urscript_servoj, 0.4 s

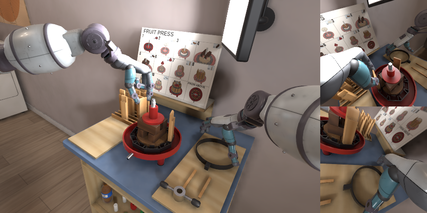R joints 86 31 -94 66 102 -39 -35, 833 -96 47, 0 0 -100, 51 86 0, 119, tips 22 -38 136, 30 153 137, 6 153 138. L joints 57 49 -44 106 59 -62 35, 716 182 200, -6 -30 -95, -97 23 -1, 13, tips 22 -35 153, 23 -82 155, 9 -56 79. Torso joints 535. Base. Camera 273 -244 489, 70 54 -47, 63 -78 5
servoj([1.5088, 0.5457, -1.6430, 1.1562, 1.7864, -0.6746, -0.6084]) # right
rq_move(0) # right
set_thumb([0.022, -0.038, 0.136]) # right
set_index([0.030, 0.153, 0.137]) # right
set_middle([0.006, 0.153, 0.138]) # right
servoj([0.9942, 0.8592, -0.7713, 1.8488, 1.0214, -1.0863, 0.6050]) # left
rq_move(227) # left
set_thumb([0.022, -0.035, 0.153]) # left
set_index([0.023, -0.082, 0.155]) # left
set_middle([0.009, -0.056, 0.079]) # left
set_torso([0.535])
set_base([0.000, 0.000, 0.0000])

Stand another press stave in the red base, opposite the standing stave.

servoj([1.5092, 0.5464, -1.6435, 1.1578, 1.7856, -0.6741, -0.6071]) # right
servoj([0.9852, 0.8502, -0.7783, 1.8338, 1.0124, -1.0860, 0.6091]) # left
rq_move(255) # left
set_thumb([0.023, -0.044, 0.151]) # left
set_index([0.024, -0.074, 0.153]) # left
